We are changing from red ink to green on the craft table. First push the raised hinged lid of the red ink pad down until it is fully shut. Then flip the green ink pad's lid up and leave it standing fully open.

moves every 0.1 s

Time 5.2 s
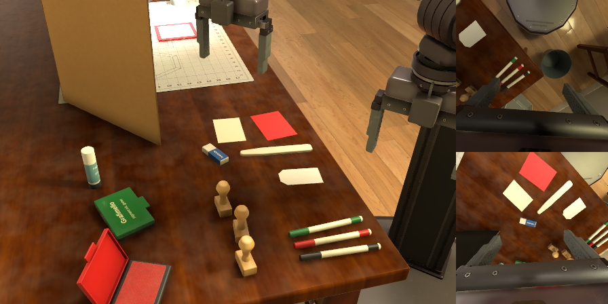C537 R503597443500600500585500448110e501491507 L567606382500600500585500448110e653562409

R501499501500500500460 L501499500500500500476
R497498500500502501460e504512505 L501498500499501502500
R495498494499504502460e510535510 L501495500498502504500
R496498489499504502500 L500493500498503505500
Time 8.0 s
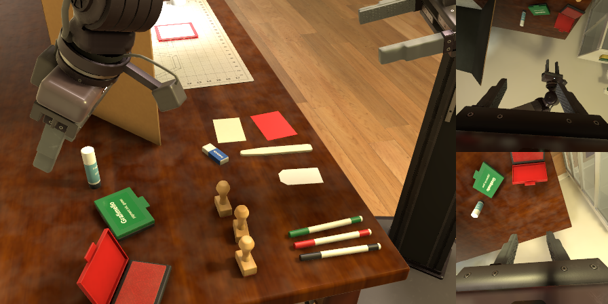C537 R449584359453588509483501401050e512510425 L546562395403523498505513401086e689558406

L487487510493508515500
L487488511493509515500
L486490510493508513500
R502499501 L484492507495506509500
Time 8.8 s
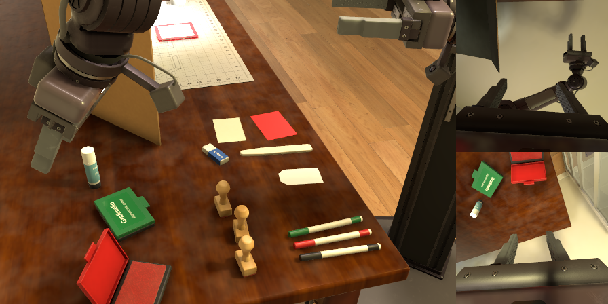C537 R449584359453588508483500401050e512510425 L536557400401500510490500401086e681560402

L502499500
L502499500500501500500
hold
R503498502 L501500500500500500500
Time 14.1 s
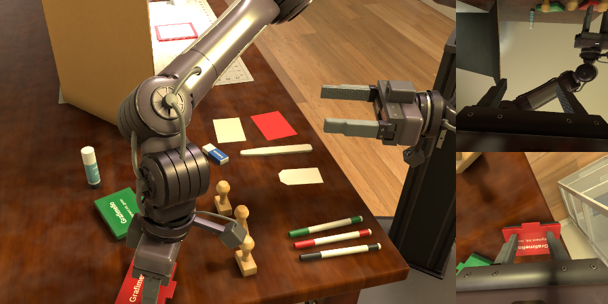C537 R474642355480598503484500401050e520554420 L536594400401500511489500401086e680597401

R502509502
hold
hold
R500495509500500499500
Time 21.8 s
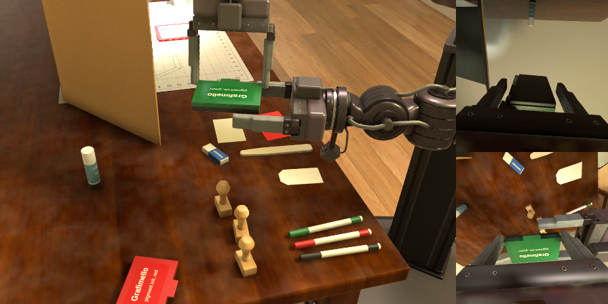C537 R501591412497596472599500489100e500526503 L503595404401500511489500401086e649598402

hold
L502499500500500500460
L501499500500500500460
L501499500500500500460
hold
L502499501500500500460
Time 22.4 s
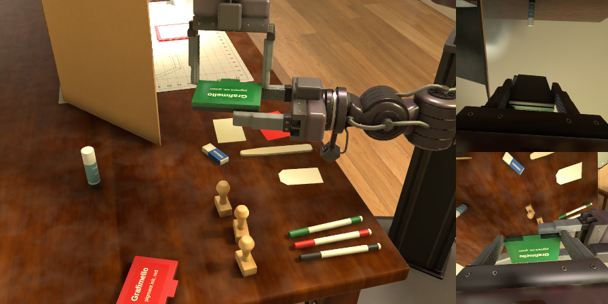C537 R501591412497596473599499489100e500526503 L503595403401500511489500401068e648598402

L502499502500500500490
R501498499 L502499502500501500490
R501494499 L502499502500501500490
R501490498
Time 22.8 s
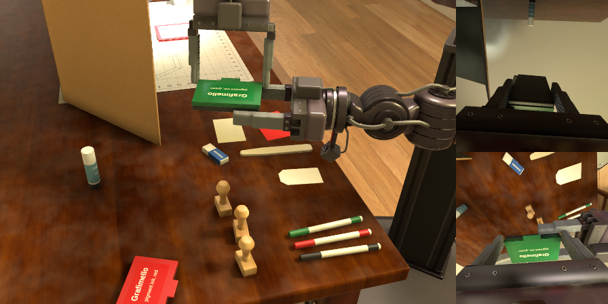C537 R501591412497596473599500489100e499526503 L503594403401500511489500401067e648598402

R501486496
R500484494 L502504501
R501486493e498495495 Le498499498
R501489493e498492496 L502500502
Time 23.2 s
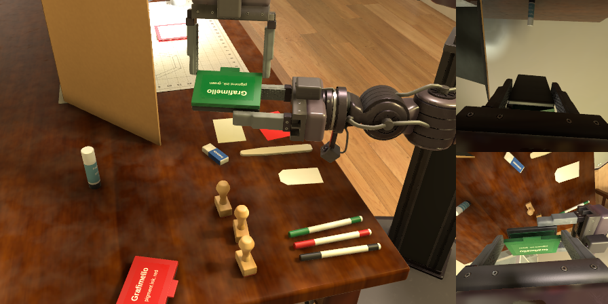C537 R501586411498596474599499489100e498527501 L503595403401500511489500401067e648598402

R501489493e498490495 Le499499499
R501491493e498491495 Le498501499
R501490493e499493495
R500490492e499492495
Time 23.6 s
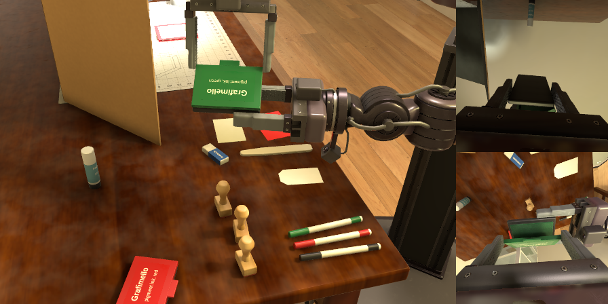C537 R501582408498596473599500489100e497523498 L503595403401501511489500401067e648598402

R500488487499500501500e497490488
R499485479e494488481
R498487474e494487475
R498491472e495485475
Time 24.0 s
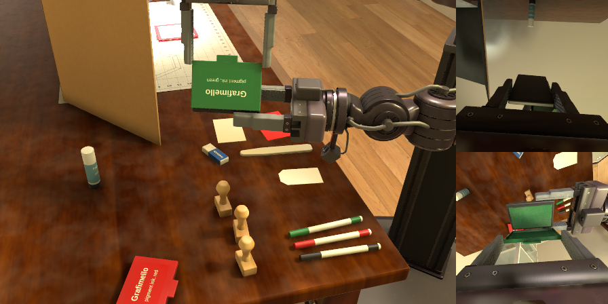C537 R500577402498596473599499490100e495518490 L503595403401501511489500401067e648598402

R498497473e497484475
R499501476e498486479
R499503481e499490484
R499504485e500491487
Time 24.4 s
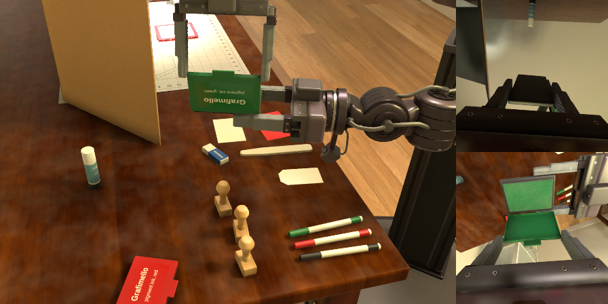C537 R499577390498596473599499489100e494512481 L503595403401500511489501401067e649598402

R499504489e500494491
R500502493
R501501497
hold
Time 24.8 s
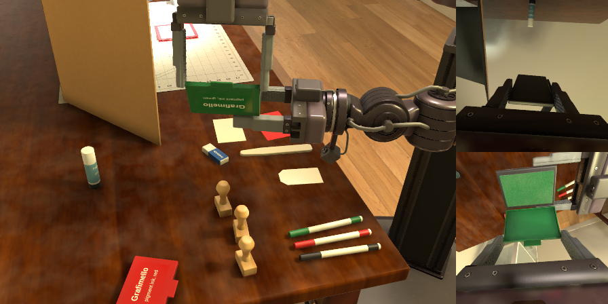C537 R499578387498596474599499489100e494510478 L503595403401501511489501401067e648598402

hold
L502497503498500500518
hold
hold
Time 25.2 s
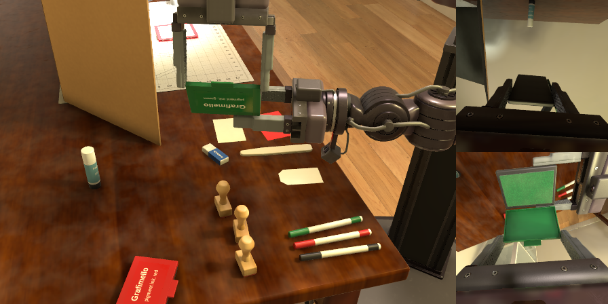C537 R499578387498596473599499490100e494510478 L503595403401501511489501401074e649598402

hold
L501498500499500501500
hold
L503498500
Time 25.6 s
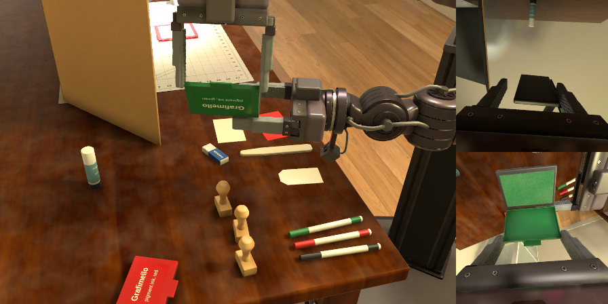C537 R498578386497596472599500489100e494510479 L503595404401500511489500401085e648598402

L511500499
R499500501 L520503497
R486501495500504501500 L530504497
R471501489500508500500 L536504497
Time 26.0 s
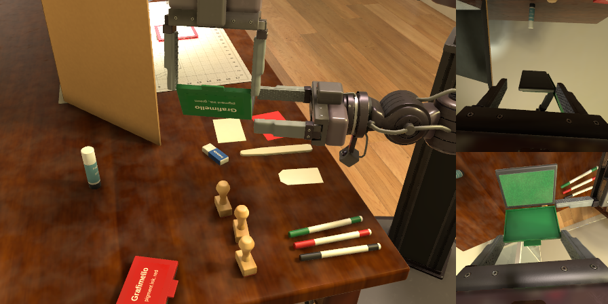C537 R494579385496596472599500485100e494510478 L513597403401500511489500401085e656599402

R461505481500512500500 L533502497
R458512476500516500500 L525499497
R457518478499518501500e501499472 L514499499
R456522486499518501500 L506500500
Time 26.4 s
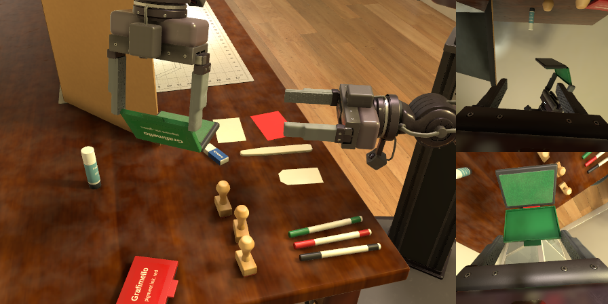C537 R474586375489596474592500462100e494510467 L522597401401500511489500401085e667599401

R456525496499518501500 L502499501
R457530505499518501500
R461533510499518501500
R465536513499518500500
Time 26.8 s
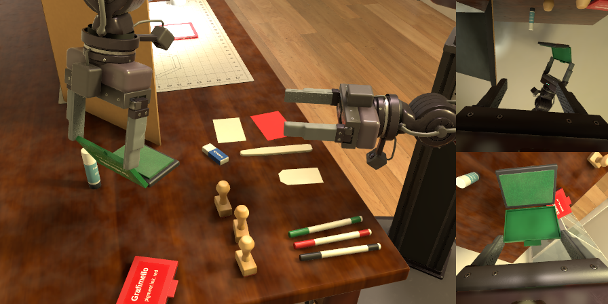C537 R455600378482596477579500438100e493515462 L522597402401500511489500401085e667599402

R469540515500518500500
R474542515500518501500
R481542512500516501500e501518486
R488540509499514500500e503518486
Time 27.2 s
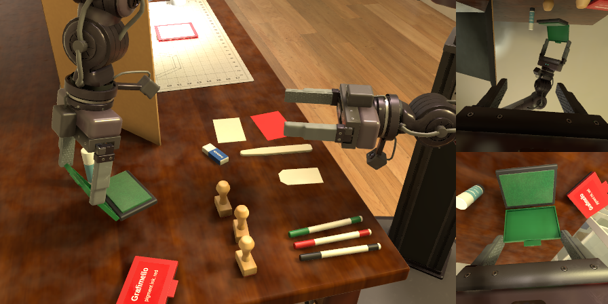C537 R444619383477596482560500420100e493523458 L522597401401500511489500401085e667599402

R494533506499509500500
R498525504
R501515501
R502508500
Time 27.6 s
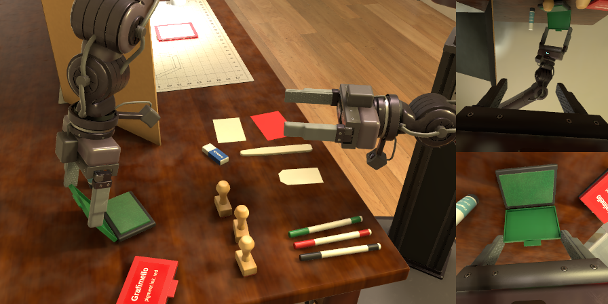C537 R443630384476596483556499417100e494529455 L522597401401500511489500401085e667599402

R502503501
R502501501
hold
hold
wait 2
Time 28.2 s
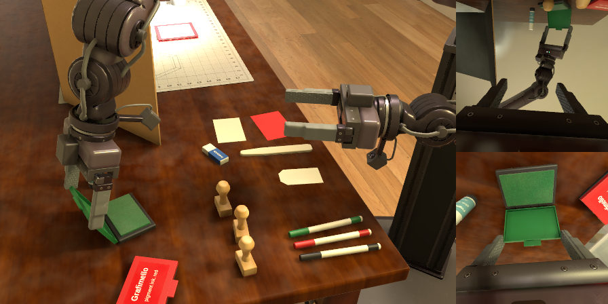C537 R443630384476595483556499417100e494530454 L522597401401500511489500401085e667599402

R502499501500500500500
L501500500
hold
L501499500
hold
hold
R501499501500500500511
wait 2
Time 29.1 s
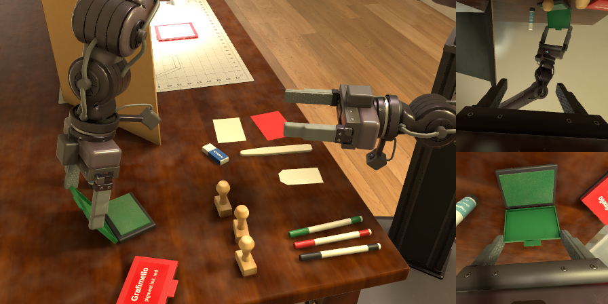C537 R443630384476596483556500417100e494530454 L522597401401500511489500401085e667599401

hold
hold
hold
hold
hold
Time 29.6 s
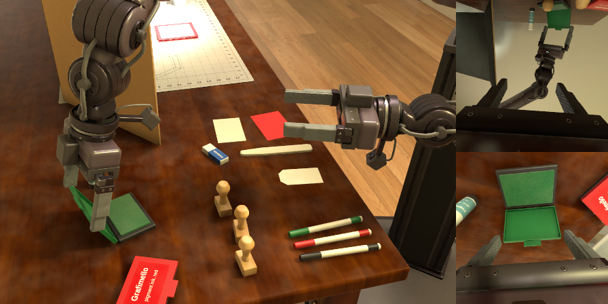C537 R443631384476596483556500417110e494530454 L522597401401500511489500401085e667599401

R502494500
R503485500
R507475500
R514468501
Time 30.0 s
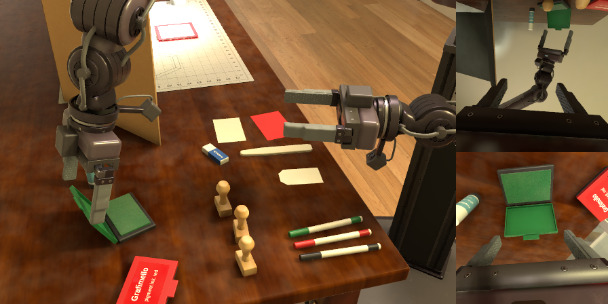C537 R443626384476596483556500417110e494527456 L522597401401500511489500401085e667599401

R520467501e498483511 Le498501499
R525470500
R526476500
R524482500
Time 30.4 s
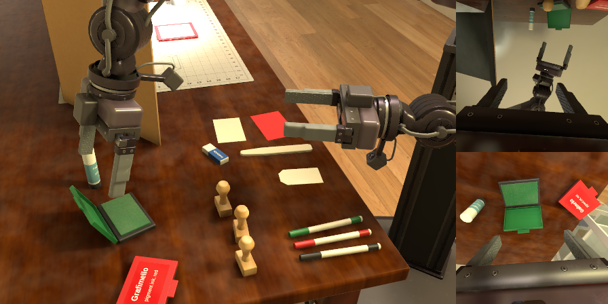C537 R453613384476595483556499417110e493521463 L522597401401500511489500401085e667599401

R518488501
R509494500
R503498501
hold
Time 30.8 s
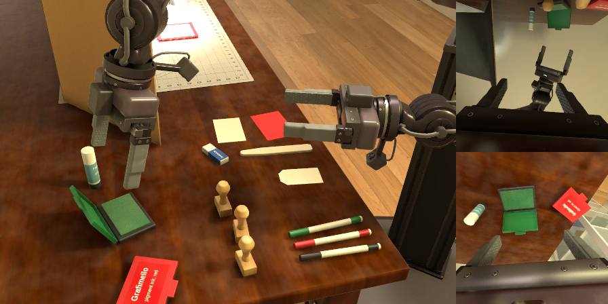C537 R458609384476595483556500417110e493520465 L522597401401500511489500401085e667599401

hold
hold
R502499500
R502499499
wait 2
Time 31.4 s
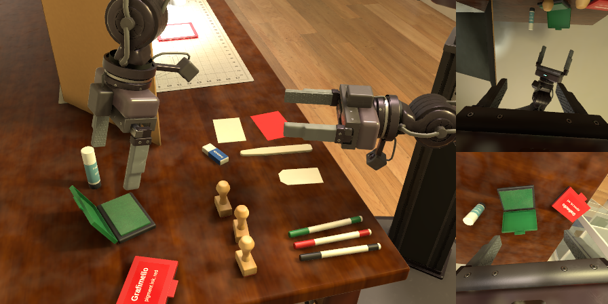C537 R458609384476596483556500417110e493520464 L522597401401500511489500401085e667599401

hold
hold
hold
hold
